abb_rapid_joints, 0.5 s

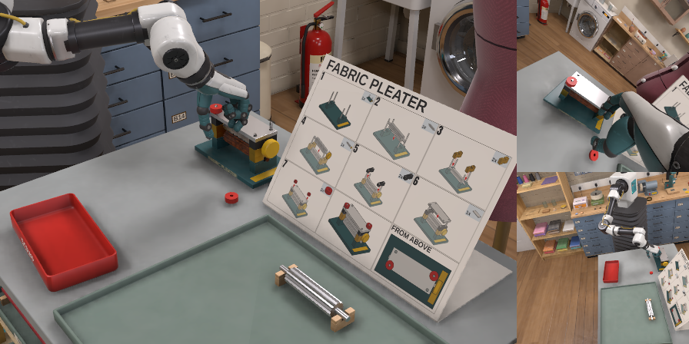R joints 2 60 97 79 -63 -32, 435 -455 124, 0 -1 -100, 82 57 0, 42, tips 15 18 124, 24 75 125, 6 75 125, -10 41 65, -21 39 59. Torso joints 457. Base. Camera 429 -1702 786, 5 85 -52, 100 -6 0
MoveAbsJ [2.0,60.3,97.1,78.9,-63.4,-32.3], vmax, fine, tool0;
g_MoveTo 41.5;
Set_thumb [15.3,18.5,124.0];
Set_index [23.9,75.0,125.1];
Set_middle [5.8,75.0,124.8];
Set_ring [-9.7,40.5,65.3];
Set_little [-21.3,39.4,58.8];
Set_torso [457.0];
Set_base [0.0,0.0,0.0];

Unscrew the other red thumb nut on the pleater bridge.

MoveAbsJ [-1.1,52.9,115.8,64.4,-68.3,-14.9], vmax, fine, tool0;
g_MoveTo 41.7;
Set_thumb [15.4,18.3,124.0];
Set_index [23.8,75.1,125.1];
Set_middle [5.8,75.0,124.7];
Set_ring [-9.8,40.6,65.5];
Set_little [-21.4,38.8,59.2];
Set_base [0.1,0.1,0.0];
